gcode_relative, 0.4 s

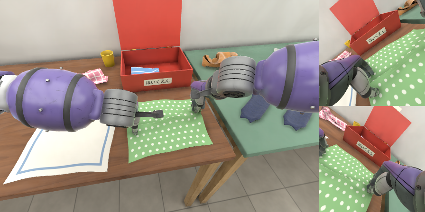R 559 -81 57, 0 0 -100, 96 27 0, 0, tips 14 38 125, 21 45 124, 3 49 126, -12 47 122. L 498 122 15, 0 0 -100, -96 -27 0, 41, tips 15 -18 124, 21 -74 125, 4 -75 125, -13 -76 122. Base. Head 6 46. Camera 192 8 433, 69 7 -72, 10 -100 0

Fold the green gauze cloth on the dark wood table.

T2 G91 G1 X0.0 Y0.0 Z0.0 A0.0 B0.0 C0.0 S67.4
T2 M100 (thumb) 0.2 13.7 -0.4
T2 M100 (index) 0.3 -15.1 -0.1
T2 M100 (middle) 0.5 -15.7 0.4
T2 M100 (ring) 0.2 -11.0 0.0
